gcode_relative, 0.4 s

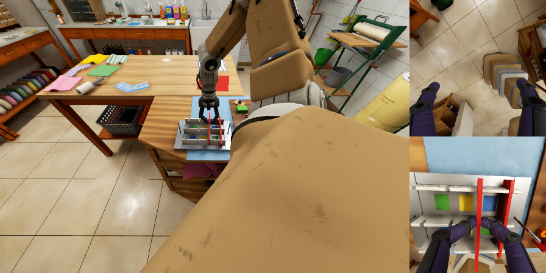R 284 -510 84, -5 1 -100, -88 -48 4, 0, tips 0 -7 145, 0 9 146. L 331 335 340, 0 0 -100, 0 -100 0, 126, tips 0 75 146, 0 -74 147. Base. Head -60 50. Camera 55 -68 565, 32 -55 -77, -87 -50 0

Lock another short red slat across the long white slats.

T1 G91 G1 X-0.1 Y-0.5 Z-9.2
T1 M100 (thumb) 0.0 -0.4 1.1
T1 M100 (index) 0.0 -1.1 -1.0
